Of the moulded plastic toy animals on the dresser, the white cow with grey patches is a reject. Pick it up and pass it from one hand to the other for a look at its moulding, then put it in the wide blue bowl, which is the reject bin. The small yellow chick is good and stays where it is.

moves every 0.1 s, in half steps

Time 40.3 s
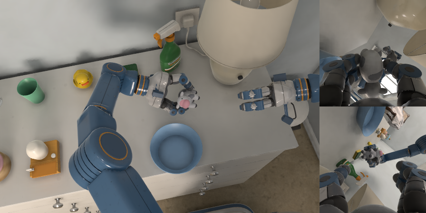C565 R547675341404529501475421443088t500444616i515555618m485555618e654633293 L504687349595530490529429564039t500530616i515469618m485468617e458633287

R499528506505492531500t500502500 L539492486484484472500
R498526507507492530500t500501500 L541494485484482472500
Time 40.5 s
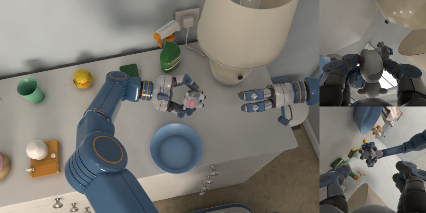C565 R547678342402518499486420441087t500445616i515554618m485554618e655645293 L508687348598519495517431570039t500530616i515469618m485468617e456634286

R496526508506492528500 L548494481487482475500
R494528509505494526500 L553494481489486478500
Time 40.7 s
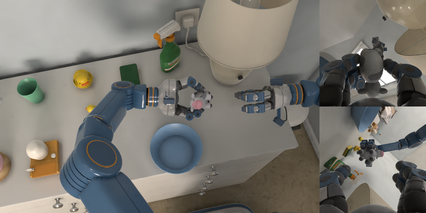C565 R546681343400507496497421439086t500445616i515554618m485554618e653656293 L514686346600509501506434575039t500530616i515469618m485468617e453635284

R492526509504496519500 L544494485492492486500
R490520507503498510500 L529496489495496494500
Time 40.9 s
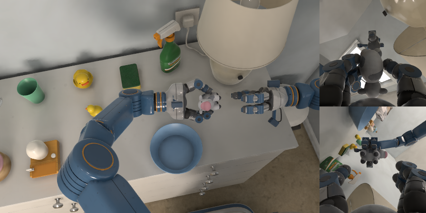C565 R545684344400499494505422437086t500445616i515554618m485554618e651663293 L519686344600503504499436577039t500530616i515469618m485468617e452635283

R492510503 L512498493
hold
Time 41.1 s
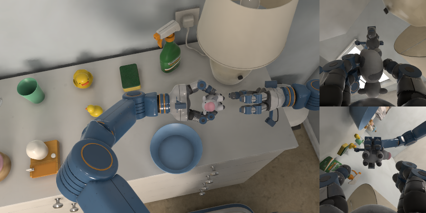C565 R544686344400497494506423437086t500445616i515554618m485554618e649666293 L521685343600502505498437578039t500530616i515469618m485468617e452635283

L500500500
hold
